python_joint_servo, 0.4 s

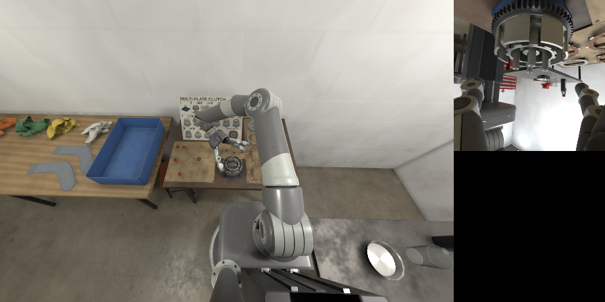R joints -2 69 42 83 -90 134 53, 442 141 132, -58 -61 -54, 72 -69 0, 152, tips 0 -88 178, 30 124 157, 0 89 178, -30 123 158. Torso joints 844. Camera 10 159 874, 55 1 -84, 3 -100 0
arm.servo_j([-0.043, 1.203, 0.738, 1.447, -1.577, 2.344, 0.929])
arm.gripper.move(0.152)
arm.move_thumb(0.000, -0.088, 0.178)
arm.move_index(0.030, 0.124, 0.157)
arm.move_middle(0.000, 0.089, 0.178)
arm.move_ring(-0.030, 0.123, 0.158)
torso.move(0.844)

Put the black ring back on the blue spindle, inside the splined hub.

arm.servo_j([-0.036, 1.203, 0.752, 1.449, -1.592, 2.359, 0.924])
arm.gripper.move(0.138)
arm.move_thumb(0.000, -0.080, 0.175)
arm.move_middle(0.000, 0.078, 0.178)
arm.move_ring(-0.030, 0.125, 0.157)
